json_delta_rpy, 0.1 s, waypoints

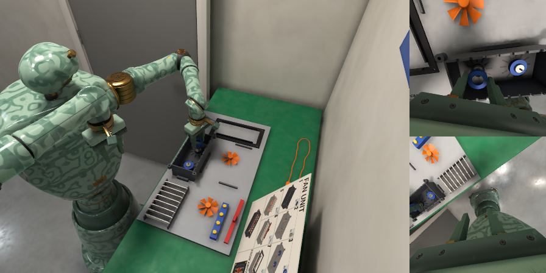R 312 30 293, 0 1 -100, -4 -100 -1, 40. L 336 392 76, -1 0 -100, -2 -100 0, 42. Camera 887 -198 918, -46 53 -71, 76 65 -1

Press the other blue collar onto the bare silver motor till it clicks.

{"right": {"position": {"x": -0.4, "y": -0.3, "z": 0.4}}, "left": {"position": {"x": 0.3, "y": 0.2, "z": -8.5}, "rotation": {"roll": 0.0, "pitch": -0.2, "yaw": 0.0}, "grip": 0.29}}
